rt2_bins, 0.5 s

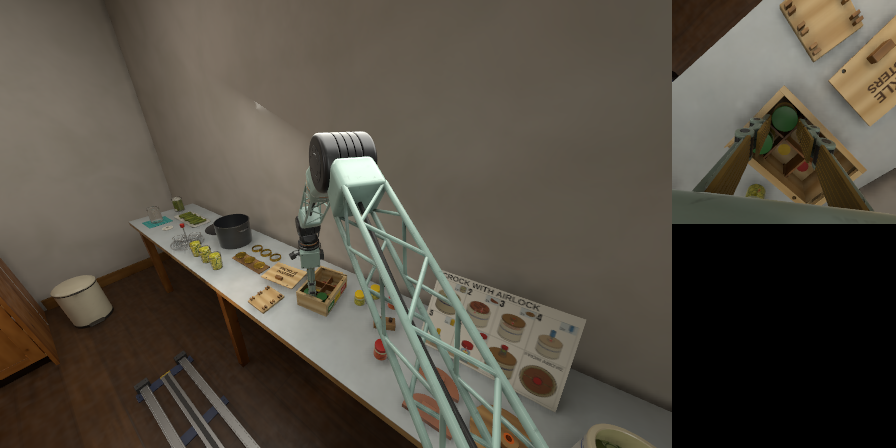R 882 324 82, 0 0 -100, 99 17 0, 53. Base. Head 0 27. Camera 71 210 830, 89 0 -45, 0 -100 0

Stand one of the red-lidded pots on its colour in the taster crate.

0 128 125 159 128 128 128 181 128 128 128 128 128
